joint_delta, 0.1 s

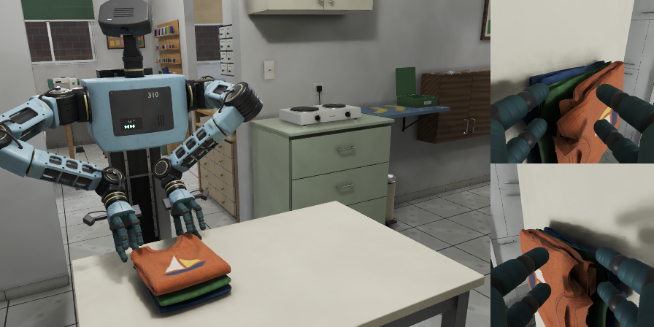R joints 81 47 -124 129 -2 -75 -68, 470 -145 75, 82 4 -57, -57 -2 -82, 40, tips 19 -28 131, 19 28 131, -19 32 132, -19 -28 131. L joints 94 6 -131 115 -154 85 135, 461 23 73, 81 3 -58, 58 3 81, 40, tips 18 28 131, 19 -28 131, -19 -32 132, -19 29 131. Torso joints 708. Base. Camera 1422 -300 548, -86 43 -27, 46 89 -4

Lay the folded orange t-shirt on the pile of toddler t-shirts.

R495504479535477466513501t500500500i500500500m500498499r500499500 L494487498529503537521501t500499500i500500500m500495500r500500500 B500500500
